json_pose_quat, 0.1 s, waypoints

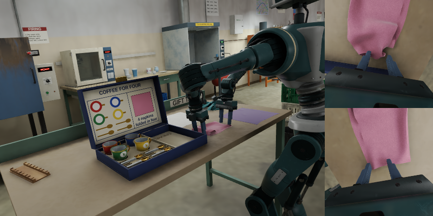R 369 58 26, 1 15 -99, 100 -6 1, 45. L 380 262 25, -1 -14 -99, -100 5 0, 45. Base. Camera -376 1125 449, 75 -62 -24, -66 -75 -10
{"right": {"position": [0.369, 0.058, 0.026], "rotation": [0.048, -0.725, -0.684, -0.056], "gripper": 0.045}, "left": {"position": [0.380, 0.262, 0.025], "rotation": [0.051, 0.688, -0.723, 0.048], "gripper": 0.045}, "base": [0.000, 0.000, 0.000]}

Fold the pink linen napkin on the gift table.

{"right": {"position": [0.369, 0.058, 0.017], "rotation": [0.048, -0.725, -0.684, -0.057]}, "left": {"position": [0.380, 0.263, 0.016], "rotation": [0.050, 0.688, -0.723, 0.049]}}
